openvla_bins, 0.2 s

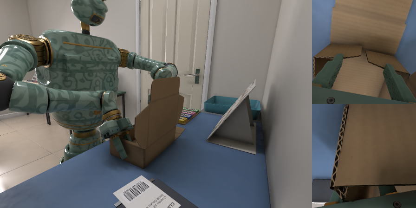R -97 168 525, 45 86 -23, 51 -4 86, 33. L 20 75 713, -1 97 23, 84 13 -52, 69. Base. Camera 328, 2 -97 -24

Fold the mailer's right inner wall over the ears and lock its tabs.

128 130 128 128 128 128 78 128 128 128 128 128 128 162 128 128 128
